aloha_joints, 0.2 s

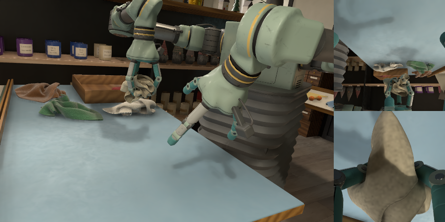R joints 97 43 -84 110 -123 121 140, 459 -203 150, 0 0 -100, 40 92 0, 35, tips 0 -28 147, 22 12 147, -21 12 146. L joints 92 25 -88 63 -84 104 7, 556 66 152, -30 -57 -77, 94 -6 -32, 142, tips 0 82 147, 71 -41 147, -71 -41 147. Torso joints 285. Base. Camera 1014 327 320, -76 -58 -28, -63 77 10
[1.598, 0.443, -1.529, 1.099, -1.462, 1.819, 0.121, 1.00, 0.000, 0.082, 0.147, 0.071, -0.041, 0.147, -0.071, -0.041, 0.147, 1.685, 0.757, -1.468, 1.928, -2.153, 2.114, 2.445, 0.25, 0.000, -0.028, 0.147, 0.022, 0.012, 0.147, -0.021, 0.012, 0.146, 0.285, 0.000, 0.000, 0.000]

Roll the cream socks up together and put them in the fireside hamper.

[1.598, 0.443, -1.529, 1.098, -1.462, 1.819, 0.120, 1.00, 0.000, 0.082, 0.147, 0.071, -0.041, 0.147, -0.071, -0.041, 0.147, 1.685, 0.756, -1.468, 1.927, -2.153, 2.115, 2.444, 0.23, 0.000, -0.027, 0.147, 0.021, 0.012, 0.147, -0.019, 0.011, 0.146, 0.285, -0.005, -0.008, -0.014]
